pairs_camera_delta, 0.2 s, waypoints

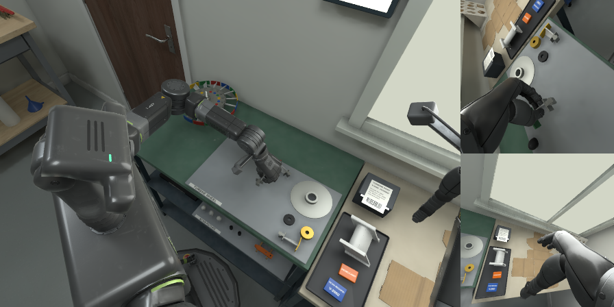R 353 75 439, 1 59 81, 87 -41 28, 96, tips 15 -12 123, 21 106 124, 4 106 125, -13 107 122, -28 104 102. L 125 87 999, -8 31 95, -81 -57 11, 1, tips 15 -39 124, 23 -54 125, 7 -55 125, -10 -41 58, -21 -40 53. Base. Camera 943, -1 -59 -80

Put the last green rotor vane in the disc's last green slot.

R: position x=+0 y=+0 z=+0 rotation rx=-0.1 ry=+0.0 rz=+0.0 | L: position x=-30 y=-47 z=-2 rotation rx=-0.2 ry=-8.7 rz=-11.6 grip=-1 thumb thumb_x=+1 thumb_y=-15 thumb_z=-6 index index_x=-2 index_y=+8 index_z=-3 middle middle_x=-1 middle_y=+7 middle_z=-3 ring ring_x=+0 ring_y=+0 ring_z=-1 little little_x=+0 little_y=-1 little_z=-2 | base forward=+0 left=+0 turn_left=+0.0
